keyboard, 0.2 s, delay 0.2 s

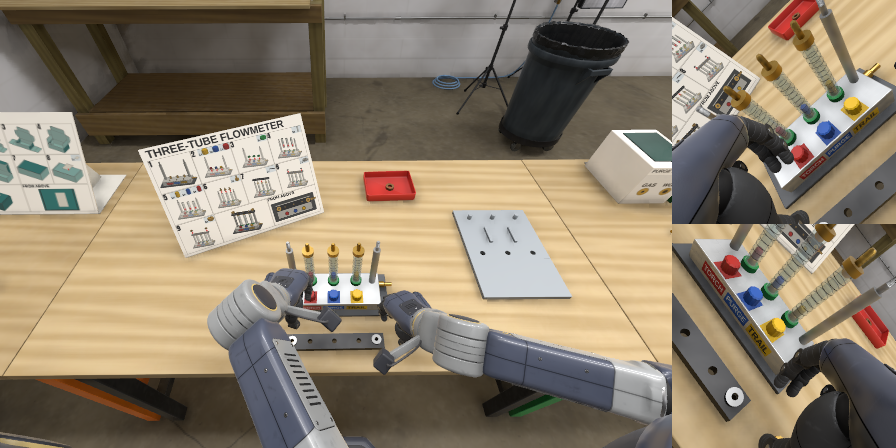R 124 628 258, 5 100 3, -37 -1 93, 45, tips 15 17 124, 24 77 126, 6 76 125, -10 40 66, -22 39 60. L -73 567 272, 3 100 -1, -17 0 -99, 45, tips 15 -17 124, 24 -77 125, 6 -77 125, -10 -40 66, -21 -39 60. Base. Head 0 49. Camera 699, 0 75 66, 100 0 0

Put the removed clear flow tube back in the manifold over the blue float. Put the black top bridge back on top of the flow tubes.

R> a13 f11 k1 e5 j2 L> a14 f38 s8 x1
